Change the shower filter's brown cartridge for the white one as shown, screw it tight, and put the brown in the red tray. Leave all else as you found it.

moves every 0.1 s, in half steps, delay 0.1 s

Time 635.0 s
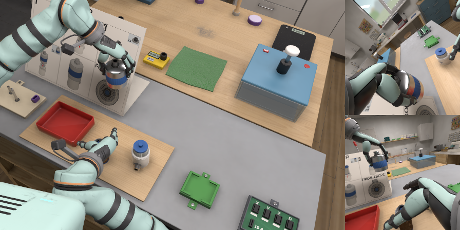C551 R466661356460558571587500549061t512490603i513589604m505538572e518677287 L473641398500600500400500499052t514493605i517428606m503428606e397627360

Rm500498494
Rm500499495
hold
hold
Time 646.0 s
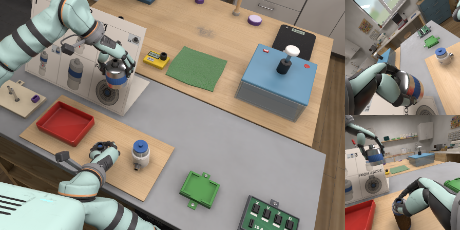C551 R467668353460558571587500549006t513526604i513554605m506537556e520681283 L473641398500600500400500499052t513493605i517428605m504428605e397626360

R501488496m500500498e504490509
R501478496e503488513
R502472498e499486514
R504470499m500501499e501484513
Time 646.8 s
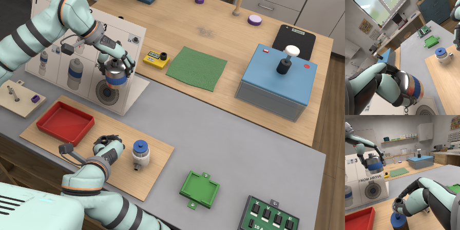C551 R472659354460558571587500549007t513526604i513553605m506537553e521679285 L473641398500600500400500499052t513493605i517428605m504428605e397626360

R577500505
R574500506e569492482
R569498505e563492483
R553502503e540502478
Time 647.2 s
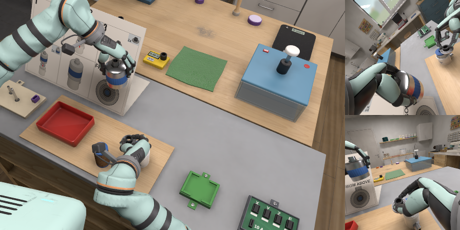C551 R489660355460558571587500549007t513526604i513553605m506537553e535678281 L473641398500600500400500499052t513493605i517428605m504428605e397626360

R531512501e517512479
R515512497e507510485
hold
hold
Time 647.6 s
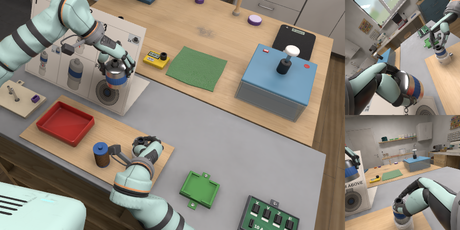C551 R495662356460558571587500549007t513526604i513553605m506537553e540680277 L473641398500600500400500499052t513493605i517428605m504428605e397627360

hold
R500504498
R500512498e496510489
R499514496e491516486
R499512496e492514488
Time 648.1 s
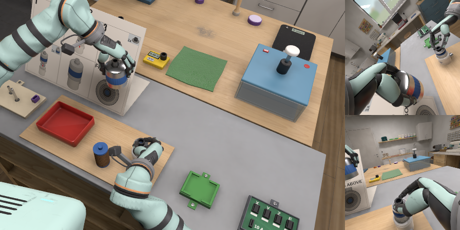C551 R495664356460558571587500549007t513526604i513553605m506537553e540681276 L473641398500600500400500499052t513493605i517428605m504428605e397626360

hold
R500500498
hold
hold
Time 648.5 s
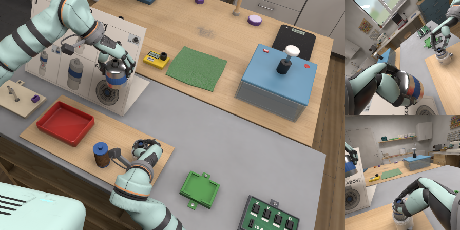C551 R494666356460558571587500549007t513526604i513553605m506537553e539683274 L473641398500600500400500499052t513493605i517428605m504428605e397626360

R501496496500504500500t500505499i500495499
R499496496500508500500t500502500i500498500
Rt500499500i500501500
R501496496t500499500
R510494484t500498500i500502500
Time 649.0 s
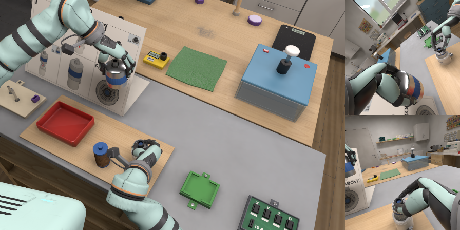C551 R494666356462558573589500546008t513525604i513554606m506537553e536684274 L473641398500600500400500499052t513493605i517428605m504428605e397627360

R517492471t500498500i500502500
R517500467502500500500t500494500i500506500m500500501
R515512468t500489500i500511500m500499505e509520467
R509532479502502502500t500484500i500515500m500499506e497528458
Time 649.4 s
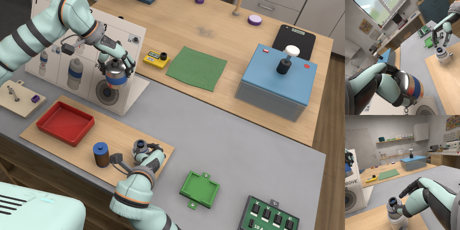C551 R497666351462557573589500546013t513522604i513557605m506537553e538686270 L473641398500600500400500499052t513493605i517428605m504428605e397626360

R502552492503502503500t500482500i500517500m500499506e492532453
R498562498506502501500t500481500i500518500m500500504e500526455
R498564500506502501500t500483499i500513499m500500503e499524457
R498548500i500509498e499514469
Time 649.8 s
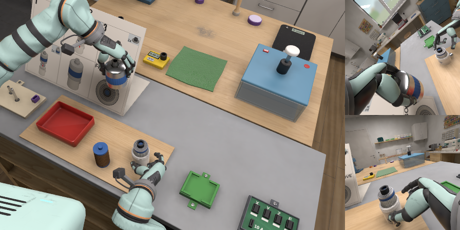C551 R498677349463555575589500545043t513502605i513578606m506536560e537693261 L473641398500600500400500499052t513493605i517428605m504428605e397627360

R500528500502500502500
R500512500
hold
hold
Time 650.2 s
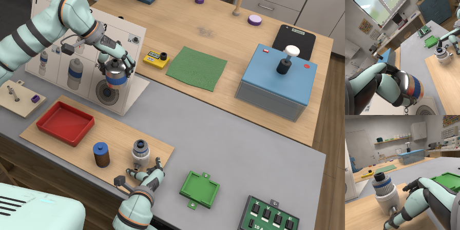C551 R498685350462553576589500545056t513491604i513583606m506536562e537695256 L473641398500600500400500499052t513493605i517428605m504428605e397626360

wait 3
R499496496
hold
R500496498
R500496498
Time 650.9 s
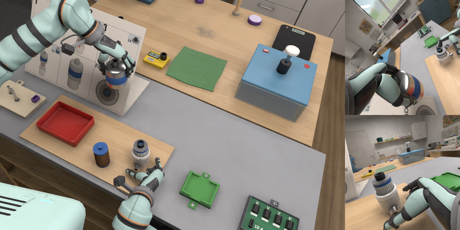C551 R497684350462553576589500545056t513491604i513583606m506536562e537695256 L473641398500600500400500499052t513493605i517428605m504428605e397626360

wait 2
Ri501504499m499500504
Ri502505499m499503518
Rt500499500i504505499m498520536
Ri504503499m498546537
Rt500499500m499545524
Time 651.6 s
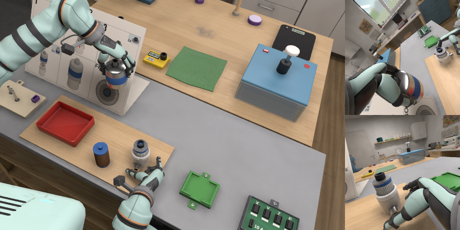C551 R497684349462553576589500545060t513491604i515587605m504539582e537695256 L473641398500600500400500499052t513493605i517428605m504428605e397626360

Rm500534507
Rm500516500
Rm500507499
R500498500t500502500i500493501m500498499 L501496494
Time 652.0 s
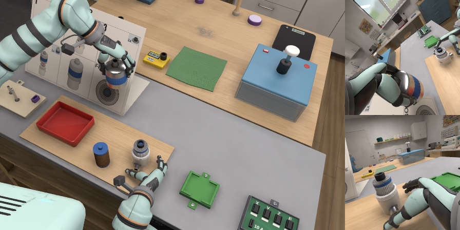C551 R497684349462553576589500545080t513490603i518589604m503588606e537695256 L473641398500600500400500499052t513493605i517428605m504428605e397626360

R490500516t500508501i500487501m500491499 L508500481
R483500531t500513501i500485501m500488500 L516502465
R485500530t500514500i500487500m500487500 L527506444
R490500518t500513500i500488500m500487500 L536510428
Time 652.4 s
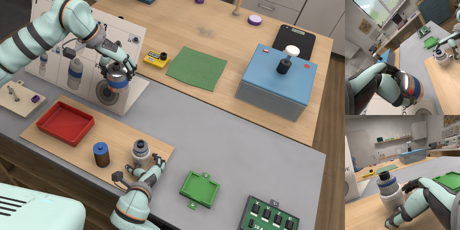C551 R495685354462553576589500545069t513497604i518577605m503580605e535694259 L475642395500600500400500499052t513493605i517428605m504428605e397628360

Rt500512500i500488500m500488500 L543512417
R500496498t500514500i500502500m500488500 L544514411
Rt500506500i500497500m500499500 L544514409
Rt501519498i500488498m500497499 L544514413
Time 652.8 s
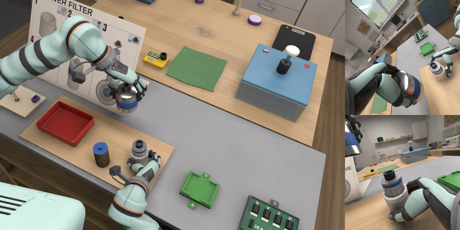C551 R494685356462553576589500545047t513508605i518568606m503567606e533694261 L484645377500600501400500499052t513493605i517428605m504428605e398632360

Rt502530494i499478496m501492498 L543516417
Rt503534491i499477495m501489497 L537518426
Ri499477494m501488497 L523522450
L511526476
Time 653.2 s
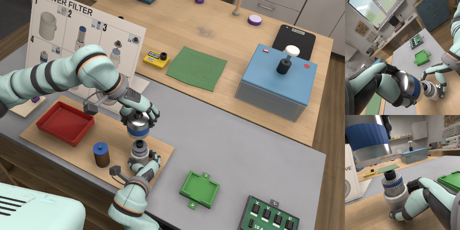C551 R494685356462553576589500545045t512510605i518567605m503568605e533694261 L492650360500600501400500499052t513493605i517428605m504428605e403636360

L504516493
L498504498
hold
hold
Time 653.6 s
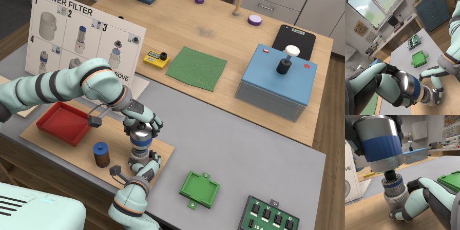C551 R494685356462553576589500545044t513510605i518567605m504568605e533694261 L494654357500600500400500499052t513493605i517428605m504428605e404639360

hold
hold
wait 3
R500498498 L497512495t500466492
R500500498 L495530495
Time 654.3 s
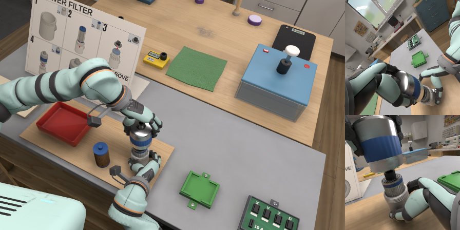C551 R494685356462553576589500545044t513510605i518567605m504568605e533694261 L494655357500600500400500499052t513493605i517428605m504428605e403640359

R500502498 L497540495
R500502498e507498504 L498544498
R500504498e507498504 L500538498
Re502498500 L500528498
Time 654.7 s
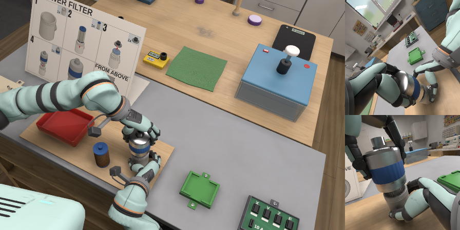C551 R494686356462553576589500545044t514510605i518567605m504568605e534694262 L493665357500600500400500499052t511492604i517428605m504427605e402646358

L500518498
L500510498t503466492
L500504498
hold
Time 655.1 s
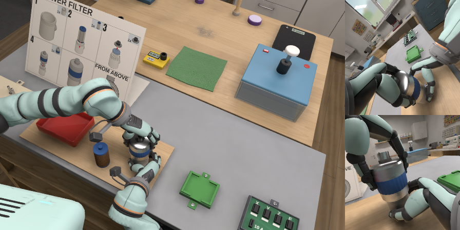C551 R494686356462553576589500545044t514510605i518567605m504568605e534693261 L493668356500600500400500499052t511492604i517428605m504427605e401648357

hold
L500498500500516500500
L500498500500534500500t504466492m500513498
L500498500500554500500
L498498500500574500500
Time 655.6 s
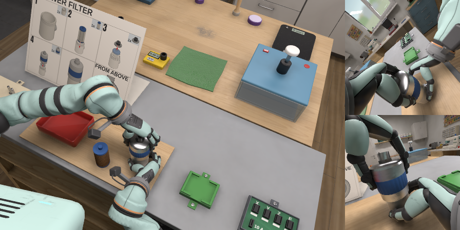C551 R494686356462553576589500545044t514510605i518567605m504567605e534693262 L493668356500600500401500512052t512492605i517428605m504427605e402647358

L498498500500590500500
L500498500500602500500
Rt500534490i499478495m500490498 L500498500500606500500
R500502498 L502498500500606500500
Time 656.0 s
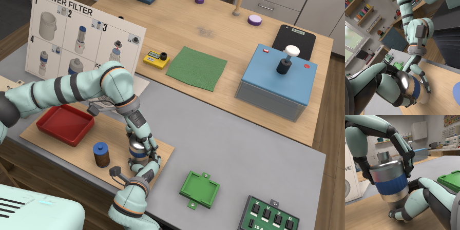C551 R494686356462553576589500545044t514510605i518566605m504567605e534693262 L493668357500600500437500578052t513492605i517428605m503427605e414637360

L502498500502606500500
L500498500502606500500
L502498498500606500500
L502498498502606500500
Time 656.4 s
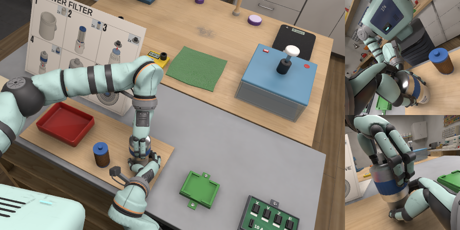C551 R494686356462553576590500545044t514510605i518566605m504567605e534693262 L493668357500600500504500600052t513492605i517428605m503427605e428626358

L502498498502606500500
L500498498502606500500
L500498498502608500500
L500498498502608500500
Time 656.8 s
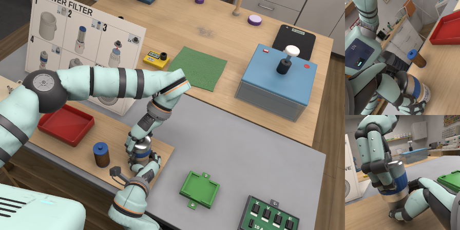C551 R494686356462553576590500545044t514510604i519567605m504568605e534693262 L493668357501600499575500566052t514492605i517428605m503428605e445612350

L500498498502608500500e517462479
L500498500502608500500
L500498500502606500500t500467492i500522497
L500498498502606500500
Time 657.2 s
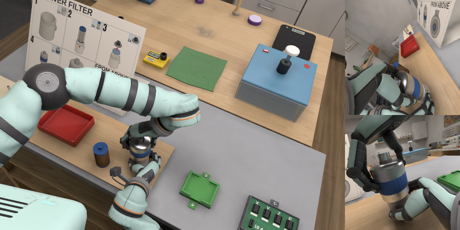C551 R494686356462553576589500545044t514510604i519567605m504568605e534694262 L494669357500600499599500489052t514492605i517428605m503428605e449602345

L498498498500606500500
L498498498500606500500e451476516
L498498498500604498500
L498498498500604498500
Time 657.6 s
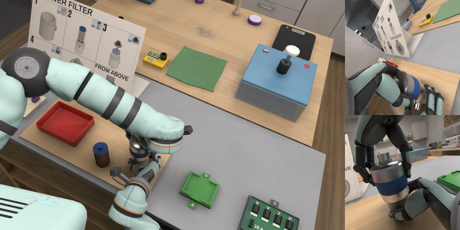C551 R494686356462553576589500545044t514510604i519567605m504568605e534694262 L494669357499600500559500419052t512492604i518428605m503427606e441594346

L498498498500604500500
L498498498500604500500
L498498500498604500500
L496498499498602500500
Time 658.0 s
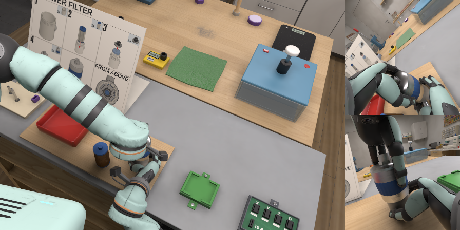C551 R494686356462553576589500545044t514510604i519567605m504568605e534693262 L494669356499600500472500404052t512492604i518428605m503427606e420592353

L496498499498592498500
L498498500498578498500
L498498500498558500500
L500498500498536500500t503467492
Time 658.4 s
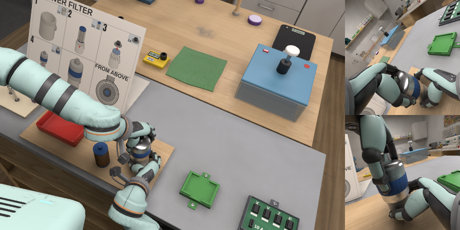C551 R494686356462553576589500545044t514510604i519567605m504568605e534694262 L493669356499600501418500442052t512492604i518428605m503427606e406596355

L500498500498518498500
hold
hold
hold
